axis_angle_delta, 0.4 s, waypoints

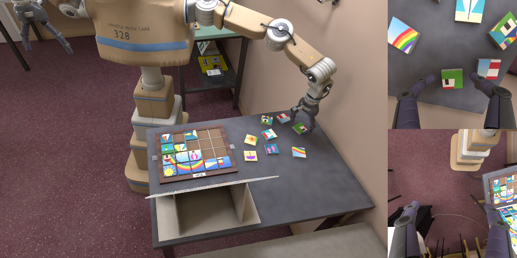R 352 -209 434, 0 0 -100, 0 100 0, 126, tips 0 -74 146, 0 74 147. L 215 729 42, 0 -2 -100, -81 -58 1, 68, tips 0 43 146, 0 -42 146. Base. Camera 1008 372 860, -65 -10 -75, -14 99 -1

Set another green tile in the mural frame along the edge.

right position: 0.0 0.0 0.0
left position: -1.0 1.7 -0.8; rotation: 0.74 0.19 0.65 1.7; gripper: 6.8; thumb: 0.0 0.0 0.0; index: 0.0 -0.1 0.0
base: 0.0 0.0 0.1
